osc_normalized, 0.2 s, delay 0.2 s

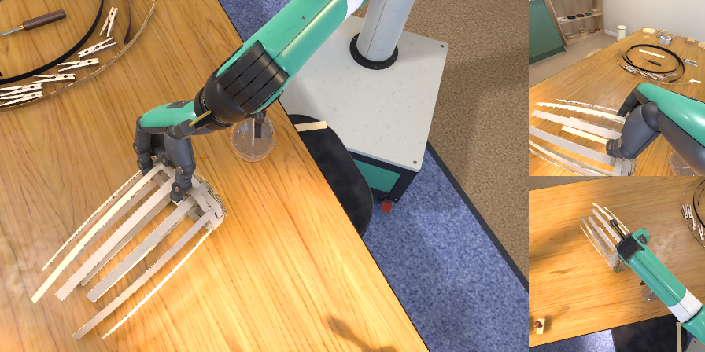R 776 -281 151, 47 3 -88, -39 -89 -23, 30, tips 22 23 153, 22 93 155, 8 54 93. Camera 1107 -51 949, -44 -9 -89, -31 95 6

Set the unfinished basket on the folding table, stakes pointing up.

[0.000, 0.000, 0.000, 0.000, 0.000, 0.000, 0.86, 0.005, 0.029, -0.004, 0.000, -0.025, -0.003, 0.000, -0.006, -0.012]
